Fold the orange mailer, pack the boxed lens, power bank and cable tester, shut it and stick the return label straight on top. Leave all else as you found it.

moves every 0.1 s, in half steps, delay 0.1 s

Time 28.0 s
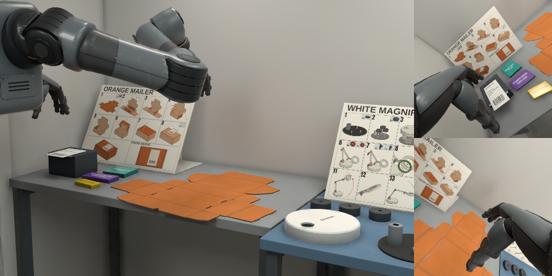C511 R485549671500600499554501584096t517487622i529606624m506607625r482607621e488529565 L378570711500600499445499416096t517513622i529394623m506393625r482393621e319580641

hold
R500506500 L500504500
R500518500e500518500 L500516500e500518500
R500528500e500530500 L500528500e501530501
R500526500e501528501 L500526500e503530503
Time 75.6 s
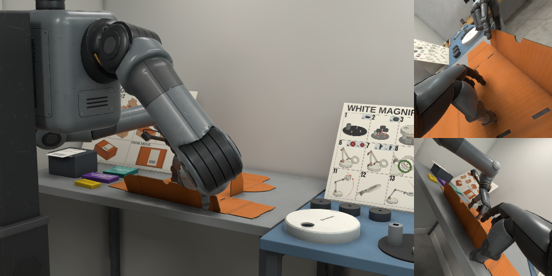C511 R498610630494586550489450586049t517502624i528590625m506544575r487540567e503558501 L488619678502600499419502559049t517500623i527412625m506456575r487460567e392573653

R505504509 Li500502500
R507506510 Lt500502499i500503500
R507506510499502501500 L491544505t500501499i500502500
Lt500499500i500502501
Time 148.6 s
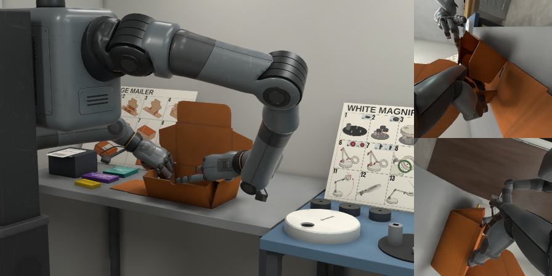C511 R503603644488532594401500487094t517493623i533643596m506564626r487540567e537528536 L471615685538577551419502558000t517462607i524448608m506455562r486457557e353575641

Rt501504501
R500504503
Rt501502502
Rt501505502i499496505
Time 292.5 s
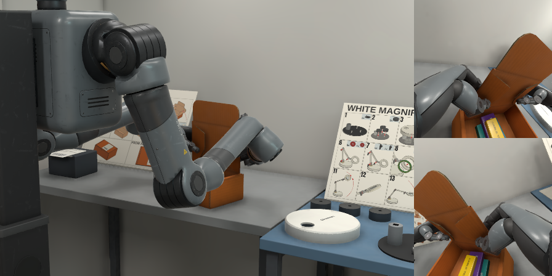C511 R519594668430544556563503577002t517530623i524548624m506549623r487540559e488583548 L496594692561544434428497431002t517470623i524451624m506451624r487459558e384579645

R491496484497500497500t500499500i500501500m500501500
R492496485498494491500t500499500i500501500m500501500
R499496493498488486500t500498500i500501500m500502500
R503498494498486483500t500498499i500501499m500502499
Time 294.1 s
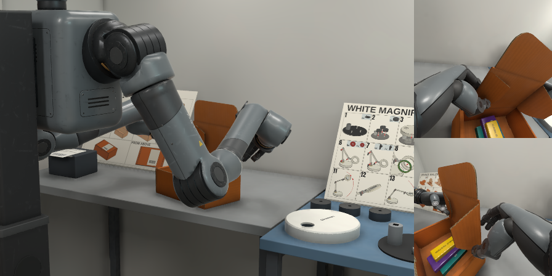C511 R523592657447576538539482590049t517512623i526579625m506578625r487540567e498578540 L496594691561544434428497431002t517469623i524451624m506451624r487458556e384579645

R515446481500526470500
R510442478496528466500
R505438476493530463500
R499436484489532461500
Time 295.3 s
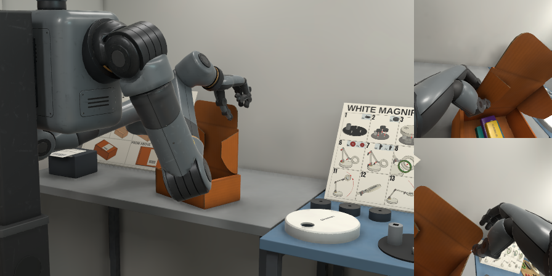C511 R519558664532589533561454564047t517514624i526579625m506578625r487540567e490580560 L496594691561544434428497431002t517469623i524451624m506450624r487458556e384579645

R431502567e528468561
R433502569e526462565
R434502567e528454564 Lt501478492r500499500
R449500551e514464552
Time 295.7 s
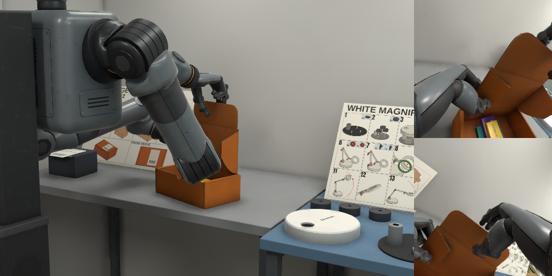C511 R503558679533588533561453564047t517514624i526579625m506578625r487540567e496573574 L496594691561544434428497431002t517469623i524451624m506450624r487458556e384579645

R466500534e505476536
R482502516e505488517
R496500504e504496504
hold
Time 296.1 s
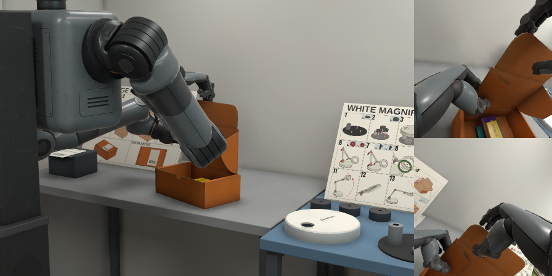C511 R494558687533588533561453564047t517514624i526579625m506578625r487540567e499567582 L496594691561544434428497431002t516469623i524451624m506450624r486457556e384579645

hold
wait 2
R501500501
R503500503
hold
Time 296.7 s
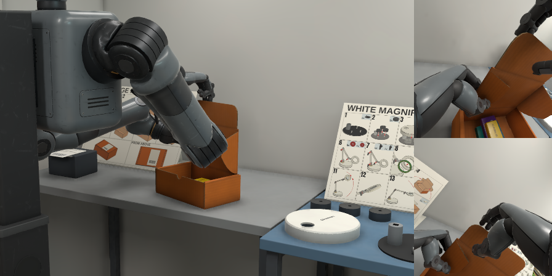C511 R494558687533588533561453564047t517514624i526579625m506578625r487540567e499567582 L496594691561544434428497431002t516469623i524451624m506450624r486457556e384579645

hold
hold
R500500503500508500500t500504500i500495500m500495500e498494510
R500500506500512500500e499488517
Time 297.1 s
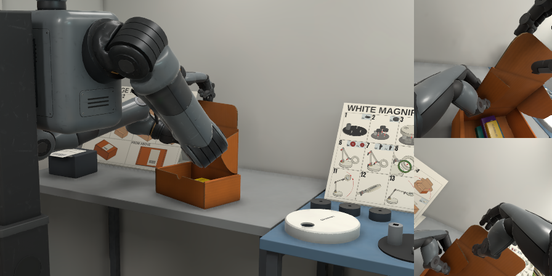C511 R495558688533588533562453563047t517515624i526578625m506578625r487540567e499567582 L496594691561544434428497431002t516469623i524451624m506450624r486457556e384579645

R498500504500508500500t500504500i500495500m500495500
Rt500504500i500495500m500495500
Rt499504500i500495500m500495500
Rt499504500i500495500m500495500
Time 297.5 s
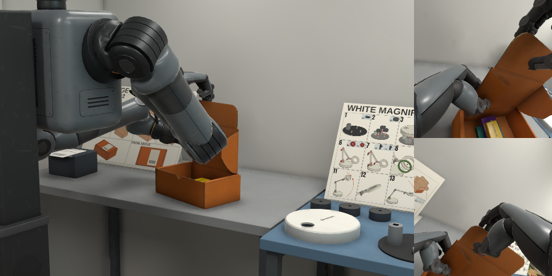C511 R494558688534588532565453560036t517519624i526572625m506571625r487540567e499565584 L496594691561544434428497431002t516469623i524451624m506450624r486457556e384579645

R501500501t500504500i500495500m500495500
Rt500505500i500495500m500495500
Rt500505500i500495500m500495500
Rt500505500i500495500m500495500
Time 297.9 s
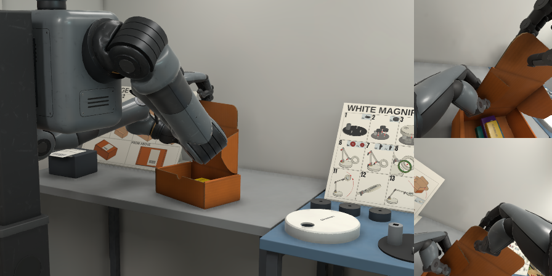C511 R495558688534588532565453560024t517524624i525566625m506565625r487540567e499565584 L496594691561544434428497431002t516469623i524451624m506450624r486457556e384579645

Rt500505500i500495500m500495500
Rt500505500i500495500m500495500
Rt500505500i500495500m500495500
Rt500505500i500495500m500495500
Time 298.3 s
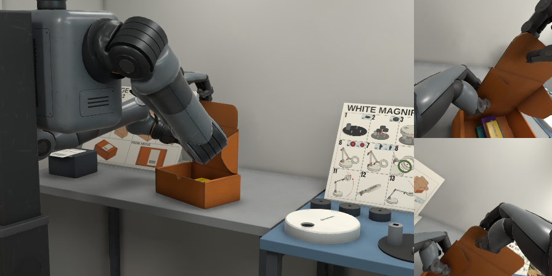C511 R495558688534588532565453560013t517530624i525560625m506559625r487540567e499565584 L496594691561544434428497431002t516469623i524451624m506450624r486457556e384579645

Rt500505500i500495500m500495500
Rt500505500i499494500m500494500
Rt500505500
Rt500502499i500498499m500498499
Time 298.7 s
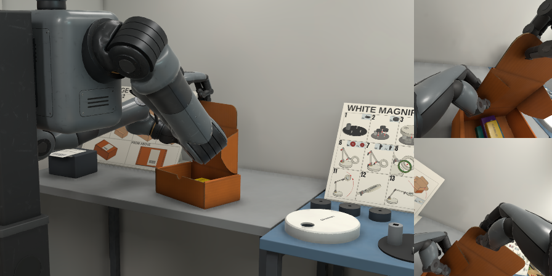C511 R495558688534588532565453560002t517535624i524555625m506554625r487540567e499565584 L496594691561544434428497431002t516470623i524451624m506450624r486457556e384579645

R500502500t501509497i500495498m500496497r500500499
Rt502517493i499492496m500492495r500500497
Rt502521492i499490496m500490495
R500500500501500499500i499490496r500500497 L500502503499500501500
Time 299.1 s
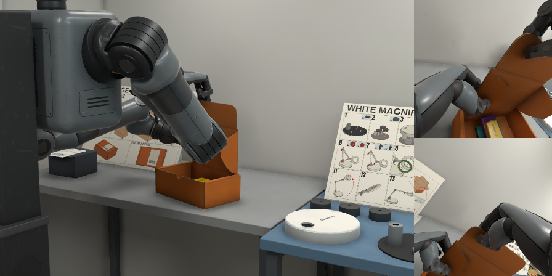C511 R495558688534588532565453560000t517537623i524553624m506553624r487540565e499565584 L496594691561544434428497431002t516470623i524451624m506450624r486457556e384579645

R496504496506500495500m500490495r500500497 L500502503497500503500
R490506492509500489500r500500497 L500502503496498504500
R489508491511500488500i499490496r500500497 L501502504496498504500
R490510492512500486500 L501502504496500504500
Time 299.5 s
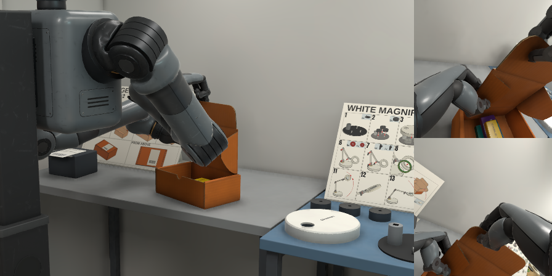C511 R493558687539585536562447558000t516538623i524553624m506553625r487540561e499566583 L496594691560544433428494431002t516470623i524452624m506450624r486457556e384578645

R492512494514500485500t503519493r500501497 L503502506497500506500
R492516494514500485500e514504482 L504502507497500506500
R493520493514500485500 L503502506496500504500
R495522494512500484500t503518493r500501498 L503502506496498504500
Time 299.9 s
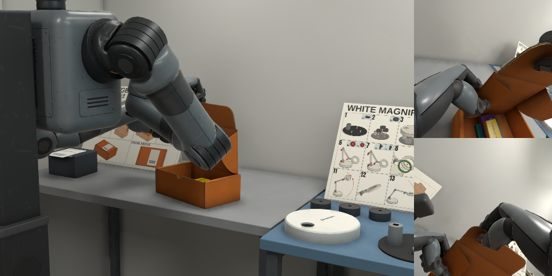C511 R491559685548576545556434551000t516538623i524553625m506553625r487541558e501568579 L496594691559544432428490431002t515471623i523453623m506450624r486457556e385578646

R496526496512500484500 L504502507496498504500
R497530497512500486500 L505502509496500504500
R500532500511500488500 L505502509494500505500
R501534501509502486500 L504502507494500505500
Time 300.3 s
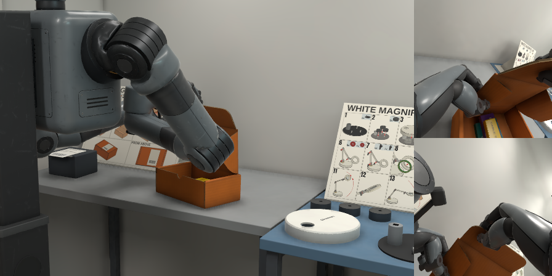C511 R490561683556564553547423543000t517540622i524554625m506554625r487542556e503568576 L497594692558543431429485432002t515471623i523453623m506450624r486457556e385577647

R501534501508502488500t503516494i499488495m500488494r500501500 L503504506497500506500t504477493
R503534500508500490500 L503504506497500506500
R503532500508500490500 L501502504496500504500
R503532500508500490500 L501502504496500504500
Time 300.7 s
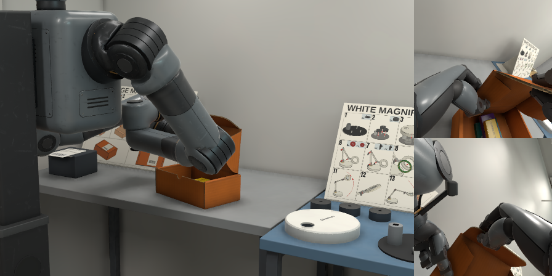C511 R489565683562554557540416537000t517539623i524553624m506553624r486543556e503569574 L498594692556543429429481432002t516470623i524452624m506450624r486457556e387576649

R504530502506500492500 L501504504494500505500
R506530503506500492500 L501504504494500505500
R507528505506500495500 L500504503497500506500
R508530506504500496500t502519492i499491496m500491495 L500504503497500506500
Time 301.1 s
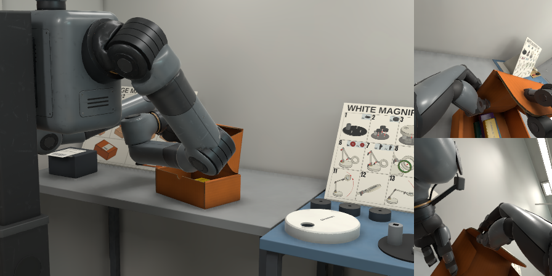C511 R489569683565546560534411531000t517537623i524552624m506552624r486543556e503569574 L498594693555543428430476433002t516470623i524452624m506450624r486457556e388575650

R508530506502500496500e501496504 L501504504496500504500
R508528506502500496500 L500504503496500504500
R508524506
hold
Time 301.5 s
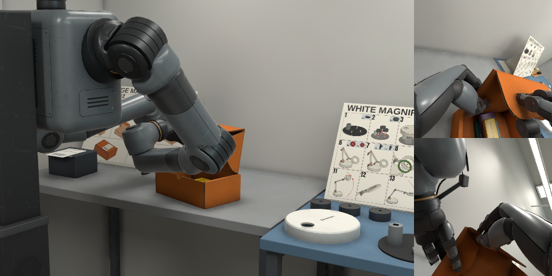C511 R490572684567540562529408527000t517537623i524553624m506554624r486543556e503569575 L498594693553542427431473433002t516469623i524451624m506450624r486457556e388574651

hold
R500512497t502517493m500490496 L496502498509506492500t502481494m500511494
R495510494t501508498i500496499m500495499 L492504494518512481500t501491498i500505498m500505498
R496512496494502505500t500499500i500501500m500501500 L488504492522512477500t500501500i500500499m500499500
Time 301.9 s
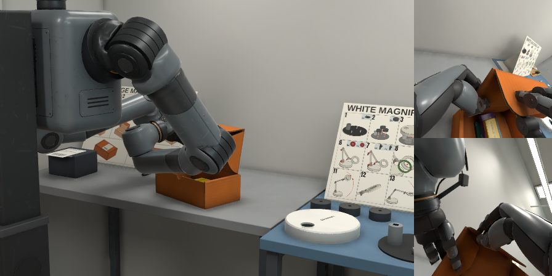C511 R489572683567540563529408527000t517537623i524553624m506554624r486543556e503569574 L498594693553543427428479434002t516469623i524451624m506450624r486457556e388575651

R500516497491500508500 L488506492521514478500i500500499m500499500
R503518500488500511500t500499500i500502500m500502500 L490506495519516488500t499503500i500501499m500499499
R503516500489500512500t500500499i500502500m500502500 L492506497519514497500t499503500i500502499m500499499
R503514500491500511500t500499499i500503500m500503500 L492504500517514501500t499504500i500502499m500498499
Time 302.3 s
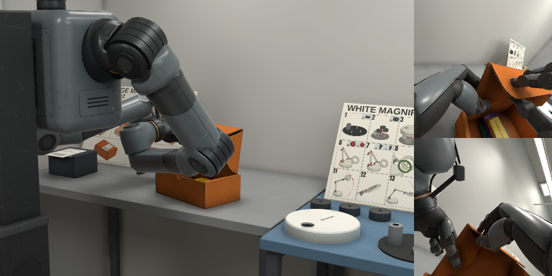C511 R488574682565546560534411531008t517533624i524557625m506558624r486543556e503570573 L496594692552548430420498440010t517472623i524444626m506446626r486457556e386576650

R503512500490500509500t500493499i501511500m500509500r500498504 L490504501515516502500t500509500i501490499m500486499r500502504
R501512499490502509500t500486499i502518499m500516500r500497506 L488504505518514502500t500514500i502484497m500482498r500503506
R501510499491502511500t500481499i502522498m500522499r500498507 L487500506520514501500t501520499i502475497m500477498r500502507
R499506499491500511500t500488500i502521497m500519498r500499506 L490498507518514500500t501514500i502480496m500486500r500501506
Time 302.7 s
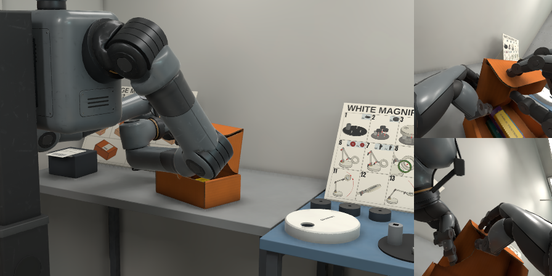C511 R488576682562554557540416537031t517523623i526571624m506571624r487541561e502571572 L493595693544558432414505449035t516483623i526431624m506431624r487459561e385574653

R499504499491500508500i501515498m500513499r500500504 L490498507518512500500t500504500i501493500m500494501r500500504
R499504499491500508500r500500503 L488500508520512501500t500496500i500503501r500500503
R496504496492500510500i500502500m500501500 L488500508520512501500t500494500
R489506488493500507500t500501500i500497501m500497500 L488500508518512500500t500494500i500504501
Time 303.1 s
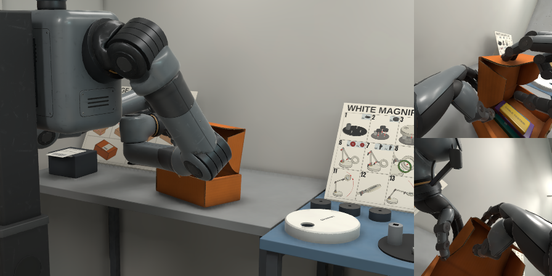C511 R487577681558562553545421542058t517514623i528589622m506589623r487540566e501572571 L491595695538568437410512458053t517490623i527419624m506421625r487460566e384572655

R481510482496500504500i499495502m500495501 L488500508518514500500
R476516476i499493502m500493501e495506491 L488504508520524501500
R473520473i499492502m500492502 L490508507521534503500
R472524474i499493501m500492501 L493508504520538504500
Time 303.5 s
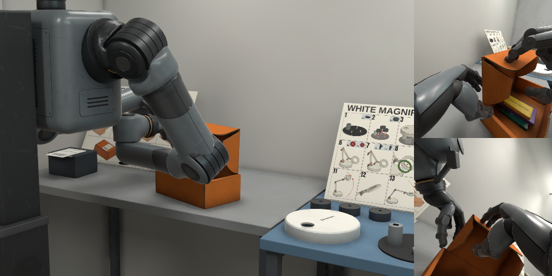C511 R482579676556564552547423544053t517515623i527585624m506586624r487540567e499573570 L487596696529577443405517475047t517485623i526422625m506421625r487460566e384570659

R472528474i499494501m500492501 L496508501519538507500
R473530473i500495500m500492500 L499504499521536508500
R476534476m500492500 L500500494522536507500
R477534478i500499499m500493499 L502498493522534510500
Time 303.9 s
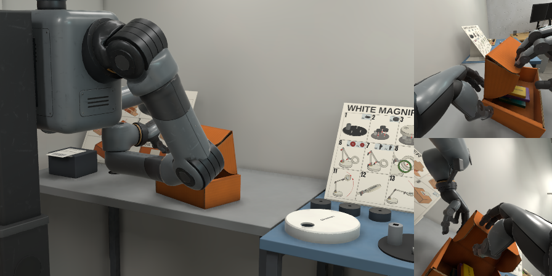C511 R476584671557564552547423543047t517515623i526577625m506580625r487540567e497576566 L486598696510587451401514506047t517485623i526422625m506421625r487460566e390563665

R478538479i500501500 L503500492521532511500
R482544484501500499500i500502500m500494499 L503500489522528510500
R487544485502500496500e493504495 L501502486524522508500
R489544488500500497500m500501500e496504498 L498502483522518507500
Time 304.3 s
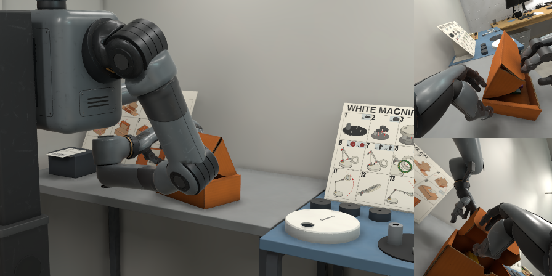C511 R471591666557562553546422542044t517516623i526578624m506574624r487540567e494578564 L486597695494594467405505530047t517485623i526421624m506421625r487460566e395558669

R493538493i500501500m500504500 L497504481522516507500
R499524496m500505500 L497508481521514505500
Ri500504501 L495510483515512505500
R504504502i501506501 L494512487510508505500
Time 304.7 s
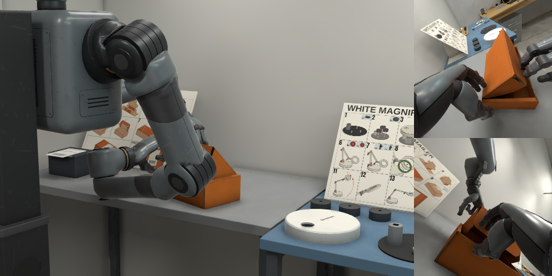C511 R469597664558562553545421542043t517515623i526574624m506576624r487540567e492579563 L486596693489598484408496539047t517485623i526421624m506421625r487460566e394558669

Ri501508501m500503501 L493512490i500501501
Ri501509501
Ri501510501m500503501
R506502503i501511501m500504501
R503512500i501512501 L489514485500502506500
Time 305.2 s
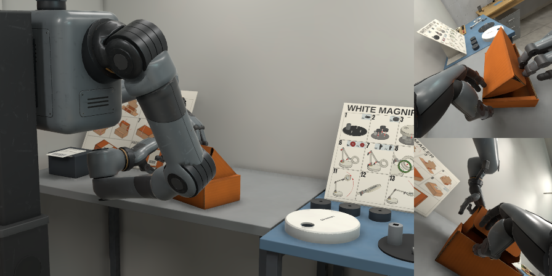C511 R469597664558562553545421542043t517516623i526574624m506577624r487540567e492579563 L486596693489599487408495540047t517485623i526421625m506421625r487460566e393558669

R499522496500500500500i501512501m500504501 L486514478501504507500
R499524496i501512501 L482514474502506509500i500502500
R501522499i501512501m500503502 L480512475502506509500i500503500
R503522500i501513501 L480512478502506509500
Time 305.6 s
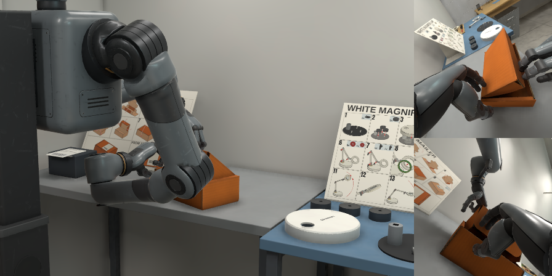C511 R467601662558562553545421542045t517516623i526576624m506578624r487540567e491580562 L484596691487599489409492540048t517485623i527419625m506421625r487460566e391559669

R503522500 L480514478502506509500i499506500
R500522497m500504501 L479514476504506510500i499507499
R499520496i501512500 L479516476504506510500i499508499
R500510497 L484514482
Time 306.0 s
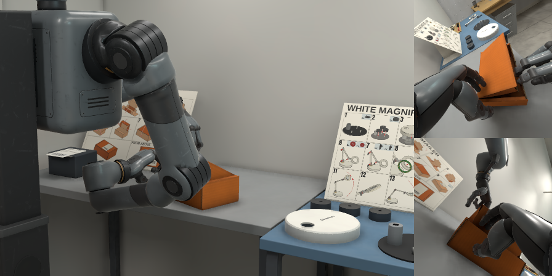C511 R466606661558562553545421542046t517516623i526578625m506578625r487540567e489580561 L481595688484598492410488542048t517485623i527418625m506421625r487460566e388560669

Li499507500
Ri501507499
Ri501506499
R503498503t500503500i500503499m500497499 L493512498500502503500
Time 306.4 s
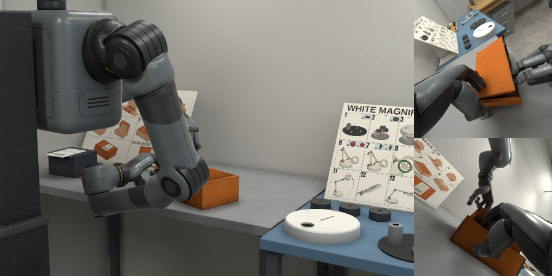C511 R465607660558562553545422542049t517515623i527582625m506580626r487540567e489581561 L480596686482598494411487543046t517485623i526422625m506421625r487460566e388561668

R494494497t500504500i499494500m500494499 L492512494500504503500i500504500
R486490488t500504500i499488500m500497499 L492510491500506503500
R478484482t500504500i499494500m500500499 L492506491500506503500
R476478476i500495500m500502500 L491504490i500501500
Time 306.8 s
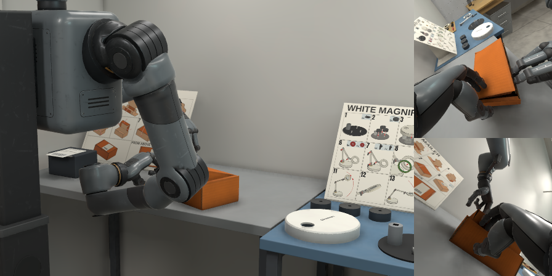C511 R464606659558562553545422542041t517519623i526577625m506576625r487540567e488581560 L479596685481598494412486545045t517485623i526425625m506421625r487460566e387561668

R485470465497498503500t500503500i500497500e515498481 L487502485501500501500i500499500
R497464455493494507500t500501500i500499500m500498500e531494469 L482502484503500503500i500498500
R505460449491494508500t501513498i500494499m500492499r500500498e536492459 L480506481503502506500i500497500
R507460448492494510500t500501500i500499500m500495500r500500501 L478510479i500496500
